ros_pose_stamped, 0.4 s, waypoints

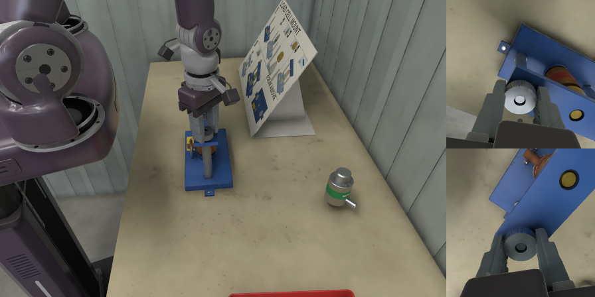R 314 -95 167, -1 0 -100, 87 49 0, 35. L 361 63 167, 0 0 -100, -1 -100 0, 35. Base. Camera 158 -638 618, 25 70 -67, 93 -36 -2
right_pose: {position: {x: 0.3138, y: -0.0948, z: 0.1665}, orientation: {x: -0.503, y: -0.864, z: 0.001, w: 0.003}}
right_gripper: {position: 0.0347}
left_pose: {position: {x: 0.3611, y: 0.0631, z: 0.1666}, orientation: {x: 1.000, y: -0.006, z: 0.002, w: 0.000}}
left_gripper: {position: 0.0347}
base: {forward: 0.0000, left: 0.0000, turn_left: 0.000}

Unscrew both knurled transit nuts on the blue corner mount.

right_pose: {position: {x: 0.3130, y: -0.0937, z: 0.1668}, orientation: {x: -0.370, y: -0.929, z: 0.002, w: 0.002}}
right_gripper: {position: 0.0497}
left_pose: {position: {x: 0.3586, y: 0.0632, z: 0.1668}, orientation: {x: 0.989, y: 0.145, z: 0.001, w: 0.000}}
left_gripper: {position: 0.0497}
base: {forward: -0.0001, left: 0.0001, turn_left: 0.000}
